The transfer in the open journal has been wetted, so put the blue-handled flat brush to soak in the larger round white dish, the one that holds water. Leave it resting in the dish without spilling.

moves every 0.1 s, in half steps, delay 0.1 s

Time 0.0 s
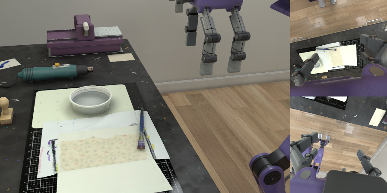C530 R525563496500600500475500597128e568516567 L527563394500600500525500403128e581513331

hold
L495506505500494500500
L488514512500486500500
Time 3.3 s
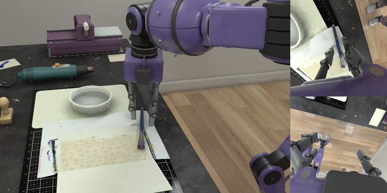C530 R525563496500600500475500597128e569516567 L498617425500600501600500498034e552537362

L500524500
L500516500
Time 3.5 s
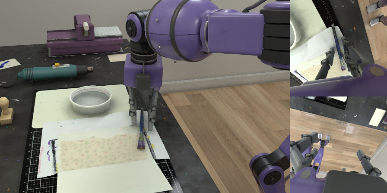C530 R525563496500600500475500597128e569516567 L498620425500600500600500499030e552539363

L500508500
hold
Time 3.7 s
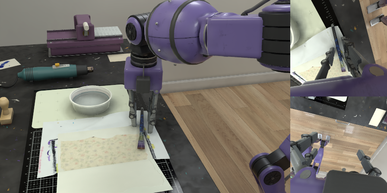C530 R525563496500600500475500597128e569516567 L498620425500600500600500499029e552539363

hold
L500502500500500500478
hold
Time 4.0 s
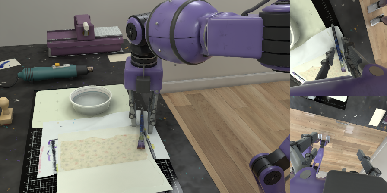C530 R525563496500600500475500597128e569516567 L498620425500600500600500499029e552539363

hold
hold
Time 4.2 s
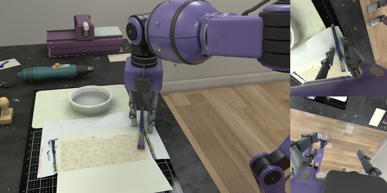C530 R525563496500600500475500597128e569516567 L498620425500600500600500499019e552539362

hold
hold
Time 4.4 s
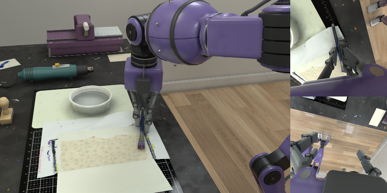C530 R525563496500600500475500597128e569516567 L498621425500600500600500499010e552540363

hold
L500500500500500500497
L500500500500500500497
L500500500500500500497
L500500500500500500497
L500500500500500500497
L500500500500500500497
L500500500500500500497
L500500500500500500497
L500500500500500500497
L500500500500500500497
L500496500500500500497
L496478503500500500497
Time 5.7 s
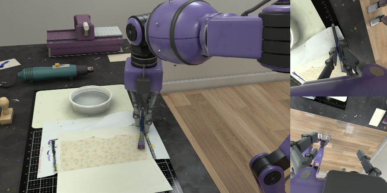C530 R525563496500600500475500597128e569516567 L498621425500600500600500499010e552540363

L492456510500500500497
L478440523502500502497
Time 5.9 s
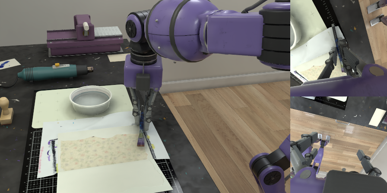C530 R525563496500600500475500597128e569516567 L497616426500600501600500499010e552537363

L465434539505500503497
L449440554512500508500
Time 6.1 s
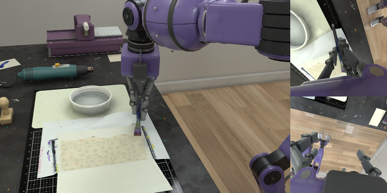C530 R525563496500600500475500597128e568516567 L494609430499600502600501499010e550535367

L439454566516500511500
L432470572519500513500
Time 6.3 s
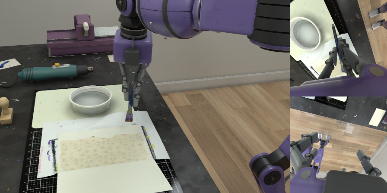C530 R525563496500600500475500597128e568516567 L487603437495600508600505499010e549534372

L431480574519498515500
L429490577519498517500
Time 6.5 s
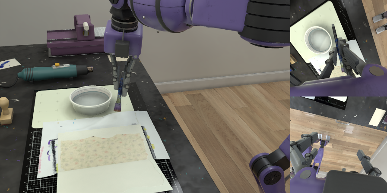C530 R525563496500600500475500597128e568516567 L480601445491598515600509500010e547535378

L431498574519498517500
L435506567517496513500
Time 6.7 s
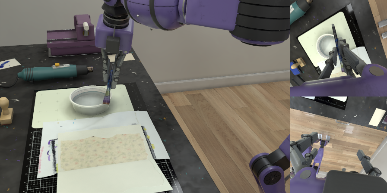C530 R525563496500600500475500597128e568516567 L472600453486597522599514501010e545537385

L444512559516496511500
L458514545512498510500
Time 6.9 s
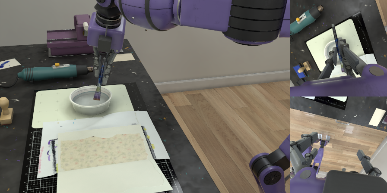C530 R525563496500600500475500597128e568516567 L466601460482595527598517504010e545540392

L473514528508498509500
L486506513
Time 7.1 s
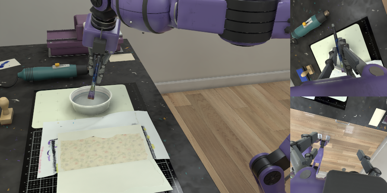C530 R525563496500600500475500597128e568516567 L463603463480593530598520505010e544542396

hold
L500500498500500502497
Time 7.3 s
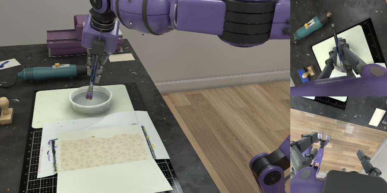C530 R525563496500600500475500597128e569516567 L462603464479593530598521505010e544542396

L500502498500500500497
L500502500500500500500
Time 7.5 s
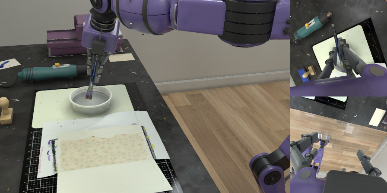C530 R525563496500600500475500597128e569516567 L462603463478593531598521505010e544542396

hold
hold
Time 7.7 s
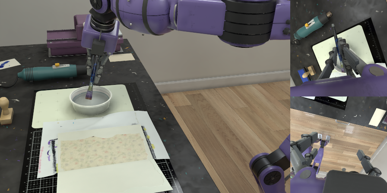C530 R525563496500600500475500597128e569516567 L462603464478593531598521505010e544542396

hold
L500510498
L498520498
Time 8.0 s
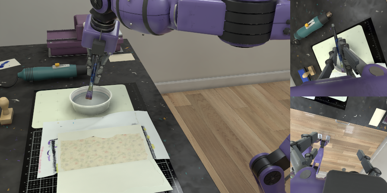C530 R525563496500600500475500597128e569516567 L462603464478593531598521505010e544543396

L498530498
L500532498
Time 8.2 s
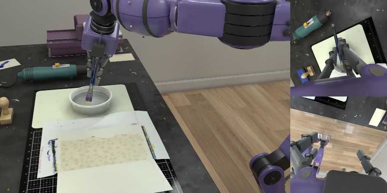C530 R525563496500600500475500597128e569516567 L462606463478593531598521505010e544544396

L500530500
L500524500
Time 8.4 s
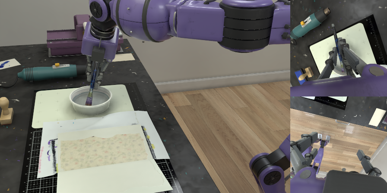C530 R525563496500600500475500597128e569516567 L462610463478593531598521505010e545546396

L500518500
L500512500
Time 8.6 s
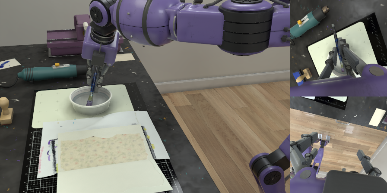C530 R525563496500600500475500597128e569516567 L462612463478593531598521505010e545547397

L500506500
hold
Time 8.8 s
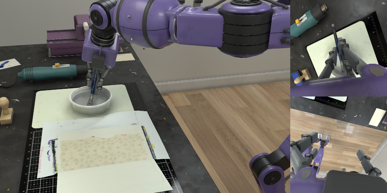C530 R525563496500600500475500597128e569516567 L462613463478593531598521505010e545548397

L500502500500500500497
L500502500500500500497
L500502500500500500497
L500502500500500500497
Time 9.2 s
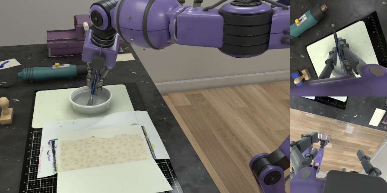C530 R525563496500600500475500597128e569516567 L462613463478593531598521505010e545548396

L500502500500500500497
L500502500500500500497
L500502500500500500497
L500502500500500500497
L500502500500500500497
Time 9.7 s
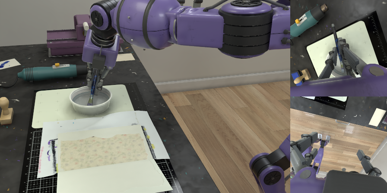C530 R525563496500600500475500597128e569516567 L462613463478592531597522505010e545548396

L500502500500500500512
hold
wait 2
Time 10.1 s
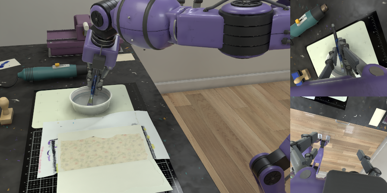C530 R525563496500600500475500597128e569516567 L462613463478592531597522505010e545548396

hold
L500500502
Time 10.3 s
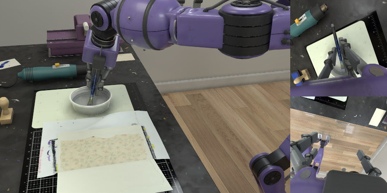C530 R525563496500600500475500597128e569516567 L462614463478593531598522505021e545548396

L500494502
L506478501
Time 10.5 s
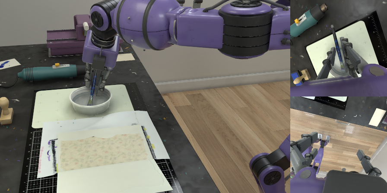C530 R525563496500600500475500597128e569516567 L462613463478593531598522505022e545548396

L513458502500500500507
L523438504
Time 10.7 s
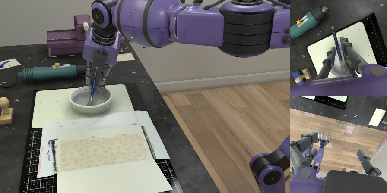C530 R525563496500600500475500597128e569516567 L463609463478592531597522505028e545545394

L536426507500500498511
L545424510e505442464
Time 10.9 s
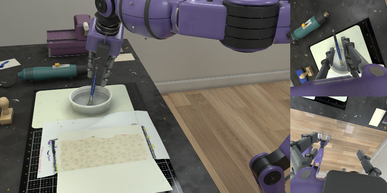C530 R525563496500600500475500597128e569516567 L467601464478593531597522505037e545540390

L551432513500500500513e505448464
L552444515e507458470
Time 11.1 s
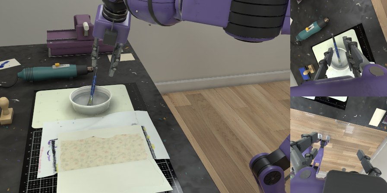C530 R525563496500600500475500597128e569516567 L473593465477592530597522505047e545534386

L548456515502500498513e506468478
L537470511e504478487
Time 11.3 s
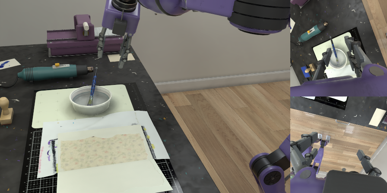C530 R525563496500600500475500597128e569516567 L478588467477592531597522506057e546530383

L525484505e502488491
L513492504e501496496
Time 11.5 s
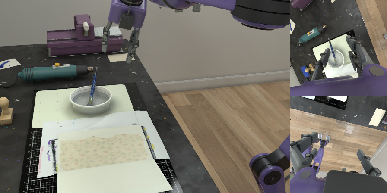C530 R525563496500600500475500597128e569516567 L481586468478592531597522506060e547529382

hold
L500500500
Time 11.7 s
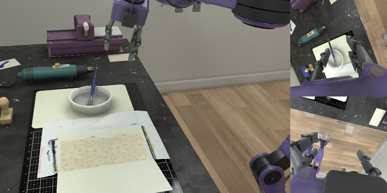C530 R525563496500600500475500597128e569516567 L482586468478592531598521506060e547529382

hold
hold
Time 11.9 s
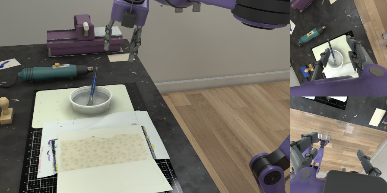C530 R525563496500600500475500597128e569516567 L481586468478592531598521506060e547529382

hold
hold
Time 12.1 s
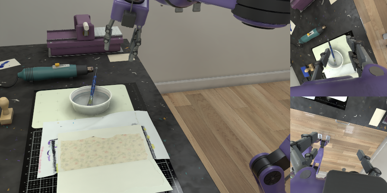C530 R525563496500600500475500597128e569516567 L481586468478592531598521506060e547529382

hold
hold
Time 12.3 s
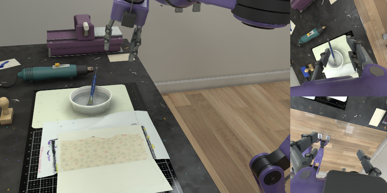C530 R525563496500600500475500597128e569516567 L481586468478592531598521506060e546529382

hold
hold
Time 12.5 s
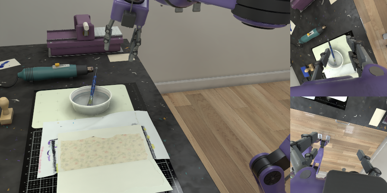C530 R525563496500600500475500597128e569516567 L481586468478592531598521506060e546529382

hold
hold
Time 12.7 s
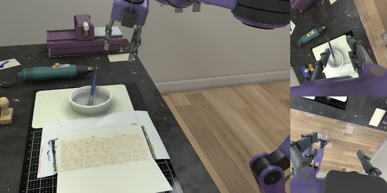C530 R525563496500600500475500597128e569516567 L481586468478592531598521506060e546529382

done
